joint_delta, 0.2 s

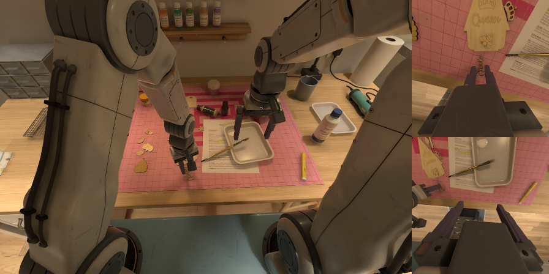R joints -6 5 128 0 48 6, 580 -153 209, 0 0 -100, 0 -100 0, 80. L joints -25 34 131 -1 14 49, 573 50 33, 1 0 -100, 40 -92 0, 20. Torso joints 648. Camera 236 -3 634, 63 -3 -78, -4 -100 0

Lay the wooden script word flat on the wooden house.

L500500501501500498500
